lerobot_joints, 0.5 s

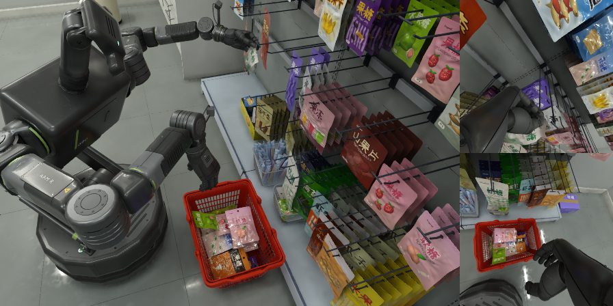R joints 123 8 -91 102 -95 86 -85, 473 85 642, -48 5 -88, 88 2 -48, 45, tips 15 17 125, 21 76 125, 4 77 125, -13 77 121, -28 79 109. L joints -45 44 84 108 134 -28 48, 411 616 809, 86 -51 0, -49 -84 24, 0, tips 14 -38 126, 22 -50 125, 3 -49 126, -13 -47 122, -28 -49 110. Torso joints 17. Camera 832 -413 1370, -31 62 -72, 89 46 1
{"right_j1.pos": 123.3, "right_j2.pos": 7.8, "right_j3.pos": -90.8, "right_j4.pos": 101.7, "right_j5.pos": -94.6, "right_j6.pos": 86.2, "right_j7.pos": -85.1, "right_grip.pos": 47, "right_thumb_x.pos": 14.7, "right_thumb_y.pos": 16.8, "right_thumb_z.pos": 124.5, "right_index_x.pos": 21.1, "right_index_y.pos": 76.3, "right_index_z.pos": 125.3, "right_middle_x.pos": 3.5, "right_middle_y.pos": 76.9, "right_middle_z.pos": 125.1, "right_ring_x.pos": -12.5, "right_ring_y.pos": 77.0, "right_ring_z.pos": 121.2, "right_little_x.pos": -27.9, "right_little_y.pos": 79.2, "right_little_z.pos": 109.2, "left_j1.pos": -44.8, "left_j2.pos": 44.0, "left_j3.pos": 84.2, "left_j4.pos": 108.4, "left_j5.pos": 133.6, "left_j6.pos": -27.8, "left_j7.pos": 48.3, "left_grip.pos": 0, "left_thumb_x.pos": 13.7, "left_thumb_y.pos": -38.3, "left_thumb_z.pos": 125.5, "left_index_x.pos": 22.0, "left_index_y.pos": -49.5, "left_index_z.pos": 125.4, "left_middle_x.pos": 3.5, "left_middle_y.pos": -48.9, "left_middle_z.pos": 125.7, "left_ring_x.pos": -12.8, "left_ring_y.pos": -47.0, "left_ring_z.pos": 122.1, "left_little_x.pos": -27.8, "left_little_y.pos": -49.0, "left_little_z.pos": 109.6, "t1.pos": 16.9}

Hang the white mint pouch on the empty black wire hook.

{"right_j1.pos": 123.4, "right_j2.pos": 7.9, "right_j3.pos": -90.8, "right_j4.pos": 101.8, "right_j5.pos": -94.6, "right_j6.pos": 86.2, "right_j7.pos": -85.1, "right_grip.pos": 47, "right_thumb_x.pos": 14.7, "right_thumb_y.pos": 16.9, "right_thumb_z.pos": 124.5, "right_index_x.pos": 21.1, "right_index_y.pos": 76.2, "right_index_z.pos": 125.3, "right_middle_x.pos": 3.6, "right_middle_y.pos": 77.0, "right_middle_z.pos": 125.0, "right_ring_x.pos": -12.5, "right_ring_y.pos": 77.1, "right_ring_z.pos": 121.2, "right_little_x.pos": -27.9, "right_little_y.pos": 79.4, "right_little_z.pos": 109.2, "left_j1.pos": -46.2, "left_j2.pos": 48.7, "left_j3.pos": 84.7, "left_j4.pos": 106.1, "left_j5.pos": 132.5, "left_j6.pos": -25.5, "left_j7.pos": 50.9, "left_grip.pos": 0, "left_thumb_x.pos": 15.8, "left_thumb_y.pos": -51.9, "left_thumb_z.pos": 122.0, "left_index_x.pos": 20.0, "left_index_y.pos": -42.0, "left_index_z.pos": 122.2, "left_middle_x.pos": 4.4, "left_middle_y.pos": -45.3, "left_middle_z.pos": 123.5, "left_ring_x.pos": -12.7, "left_ring_y.pos": -46.8, "left_ring_z.pos": 122.0, "left_little_x.pos": -27.9, "left_little_y.pos": -49.6, "left_little_z.pos": 109.6, "t1.pos": 17.0}
